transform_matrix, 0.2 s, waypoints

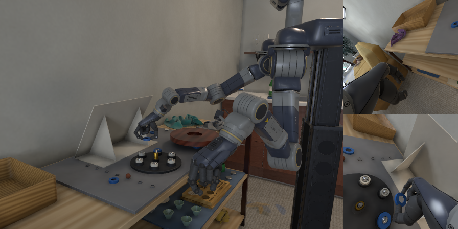R 636 45 94, -1 0 -100, 98 19 -1, 19, tips 17 22 106, 17 70 108, 6 44 66, -10 41 60, -22 40 54. L 314 525 138, 0 -1 -100, -82 -57 1, 25, tips 14 -26 125, 23 -67 126, 7 -67 126, -9 -40 66, -21 -39 59. Base. Camera 269 1132 455, 22 -96 -20, -97 -22 1
right matrix: -0.194 0.981 -0.009 0.636 0.981 0.194 -0.001 0.045 0.001 -0.009 -1.000 0.094; gripper: 0.019; thumb: 0.017 0.022 0.106; index: 0.017 0.070 0.108; middle: 0.006 0.044 0.066; ring: -0.010 0.041 0.060; little: -0.022 0.040 0.054
left matrix: 0.574 -0.819 -0.004 0.314 -0.819 -0.574 -0.007 0.525 0.003 0.007 -1.000 0.138; gripper: 0.025; thumb: 0.014 -0.026 0.125; index: 0.023 -0.067 0.126; middle: 0.007 -0.067 0.126; ring: -0.009 -0.040 0.066; little: -0.021 -0.039 0.059
base: 0.000 0.000 0.000

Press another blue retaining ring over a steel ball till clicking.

right matrix: -0.194 0.981 -0.009 0.639 0.981 0.194 -0.003 0.077 -0.001 -0.010 -1.000 0.074; gripper: 0.005; thumb: 0.017 0.025 0.106; index: 0.017 0.067 0.107; middle: 0.006 0.044 0.067; ring: -0.010 0.040 0.060; little: -0.020 0.040 0.055
left matrix: 0.569 -0.823 -0.003 0.314 -0.823 -0.569 -0.005 0.524 0.002 0.006 -1.000 0.139; ring: -0.010 -0.039 0.065
base: 0.000 0.000 0.001
